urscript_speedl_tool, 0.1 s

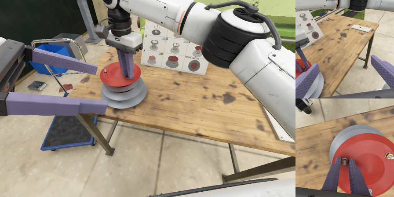R -83 316 405, 0 100 0, -83 0 55, 20. L -114 176 189, 79 52 31, 41 -8 -91, 128. Base. Camera 474, 0 76 65, 100 0 0

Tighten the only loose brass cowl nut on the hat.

speedl(in_tool([-0.003, -0.003, 0.002, 0.00, -0.01, -2.05]), a=5) # right
rq_move(215) # right
speedl(in_tool([0.000, 0.000, 0.000, 0.00, 0.00, 0.00]), a=5) # left
rq_move(0) # left
set_base([0.000, 0.000, 0.00])
